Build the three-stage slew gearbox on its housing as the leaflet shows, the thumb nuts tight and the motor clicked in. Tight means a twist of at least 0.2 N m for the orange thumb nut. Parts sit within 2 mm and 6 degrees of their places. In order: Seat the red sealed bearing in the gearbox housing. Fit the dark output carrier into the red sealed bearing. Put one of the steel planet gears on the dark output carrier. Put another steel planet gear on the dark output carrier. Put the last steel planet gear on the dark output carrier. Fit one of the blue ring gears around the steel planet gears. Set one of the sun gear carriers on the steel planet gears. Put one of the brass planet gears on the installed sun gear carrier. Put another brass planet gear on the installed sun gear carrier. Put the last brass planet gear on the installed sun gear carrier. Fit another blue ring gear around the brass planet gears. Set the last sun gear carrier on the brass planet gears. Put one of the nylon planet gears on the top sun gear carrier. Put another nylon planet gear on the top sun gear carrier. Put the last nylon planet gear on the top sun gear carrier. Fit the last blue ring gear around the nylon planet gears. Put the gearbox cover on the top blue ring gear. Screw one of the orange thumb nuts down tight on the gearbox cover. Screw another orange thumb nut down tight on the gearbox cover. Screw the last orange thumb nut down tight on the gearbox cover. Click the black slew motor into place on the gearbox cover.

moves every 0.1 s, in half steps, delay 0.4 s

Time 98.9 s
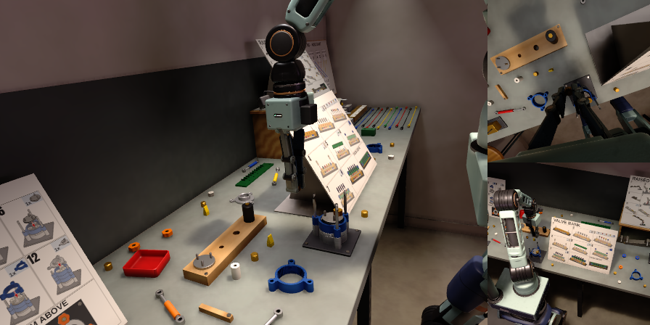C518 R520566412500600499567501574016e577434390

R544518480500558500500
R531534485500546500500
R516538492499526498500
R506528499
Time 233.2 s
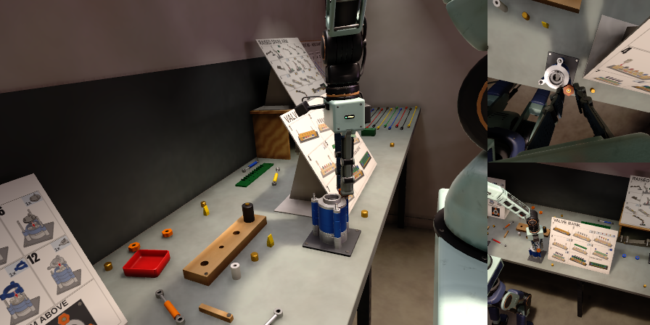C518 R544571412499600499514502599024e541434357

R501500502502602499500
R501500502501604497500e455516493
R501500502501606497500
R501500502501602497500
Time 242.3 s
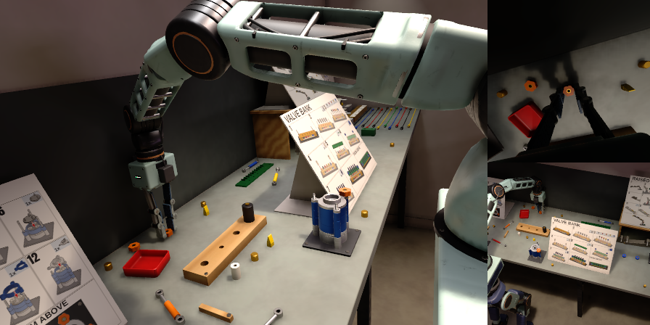C518 R437595433499600499552501585025e487492368

R504440500500494500500e504468488
R512426497499486498500
R537420491499474498500
R564430486501464497500
R584444483500456500500
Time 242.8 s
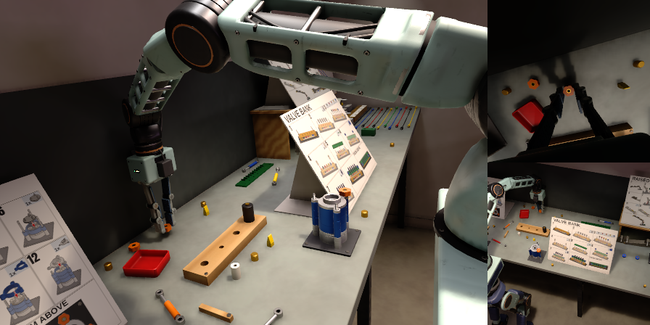C518 R437590433499600499552501586025e487490368

R593456480499452498500
R598468479499446498500
R601474480499442498500e553430483
R601478480499440498500
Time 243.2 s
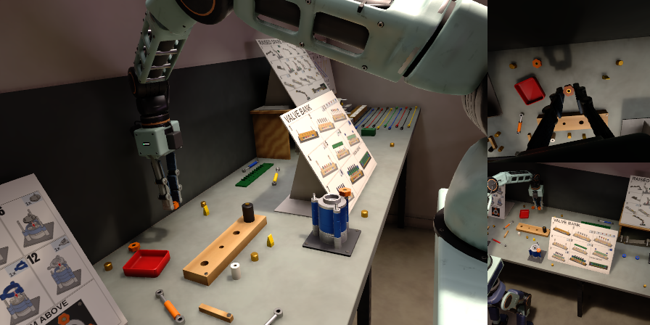C518 R447574430499600500532500595025e491475363

R599480478501438497500
R601480480501438497500
R602478479499438498500
R602478479498438497500
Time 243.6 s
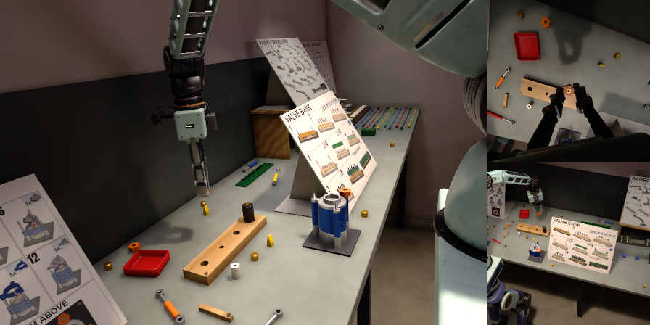C518 R468567426498600500491500600025e503457359

R601480480499440498500
R601480480499444498500
R602482479499446498500
R599488478499452498500
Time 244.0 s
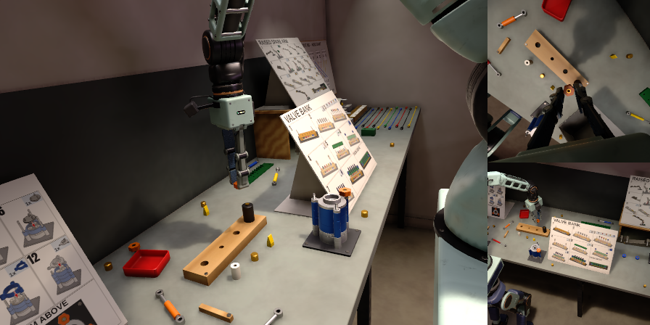C518 R490563421499600500447500585025e518444357

R596498480499460498500
R579514484499468498500
R556526488499478498500e508500505
R529530494499488498500
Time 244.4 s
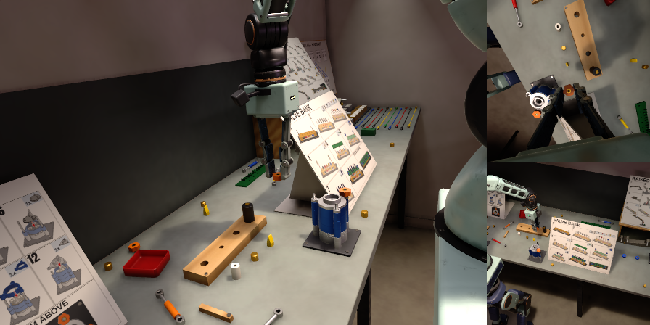C518 R512559416499600500417499556025e534435354

R509526499
R503518501501498497500
R500510500
hold
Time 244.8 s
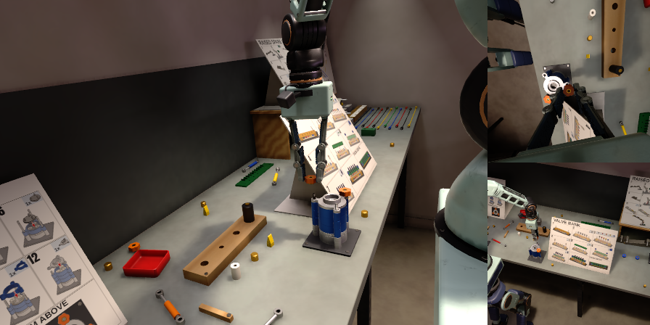C518 R527563413499600499407500537025e542432352

hold
hold
hold
hold
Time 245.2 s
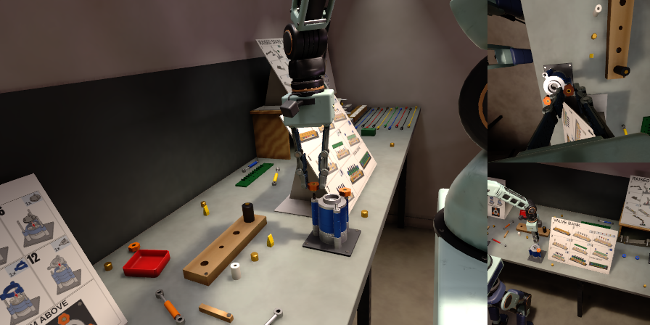C518 R528566413500600499407501536025e540433354

R500506500
R500512500
R500514500
R500514500
R500514500
R500512500
R500508500
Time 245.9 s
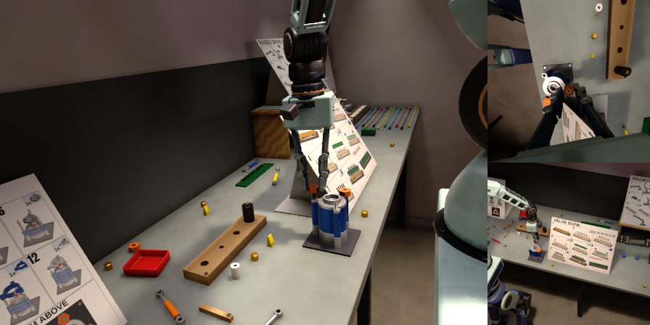C518 R528568413500600499407501536025e540434355

hold
hold
R500502500500546500500
R500502500500592500500
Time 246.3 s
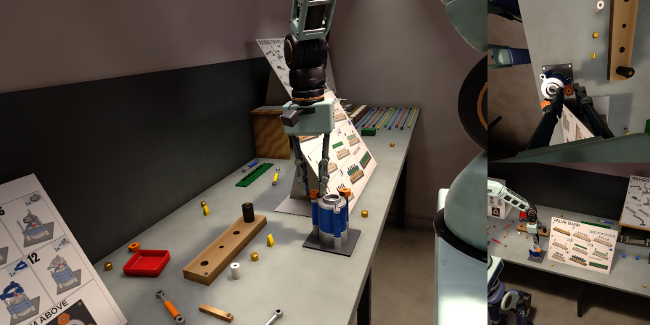C518 R528570413500600499407501536025e539435357

R501502502499612498500
R501502502499612498500e467508492
R501502502501614497500
R501502502501612497500
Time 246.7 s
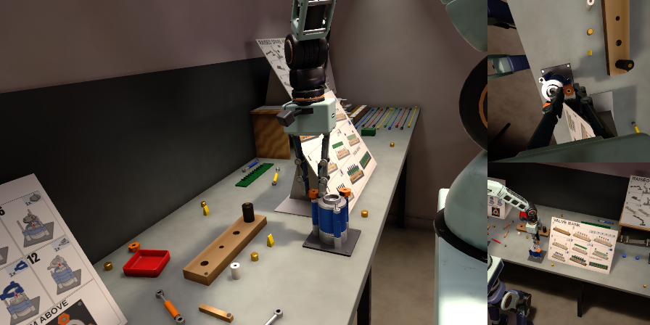C518 R528570413500600499417501556025e538435357

R501502502501612497500
R503502501502614499500e461512487
R503502501502612499500
R503502501501612497500
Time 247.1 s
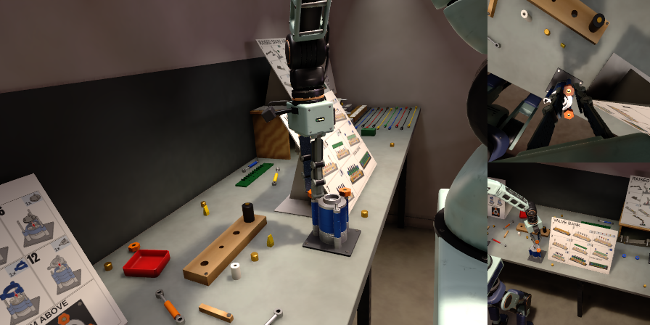C518 R527570413500600498486502599025e532436355

R503502501501612497500
R503500501502612496500
R503500501502614496500e449526482
R503500501501612497500
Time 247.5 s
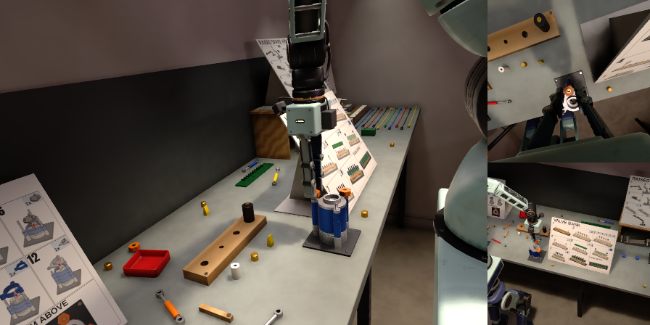C518 R527570413499600498563502577025e525438353

R503500501501614497500
R503500501502610496500e446536482
R503500501502612496500
R503500501501612497500
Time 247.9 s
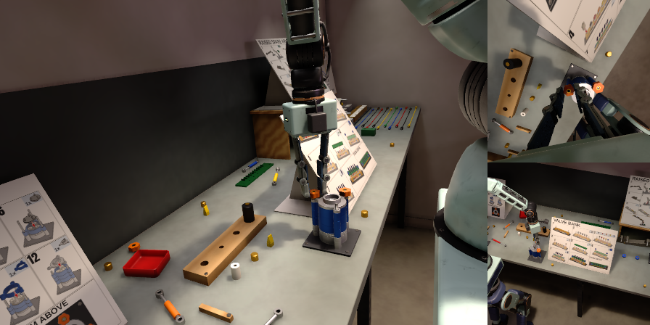C518 R527571413499600498600501505025e517442350

R503500501501612497500e448544488
R503500501501612497500
R504500500501612497500
R504500500501614497500e453552489
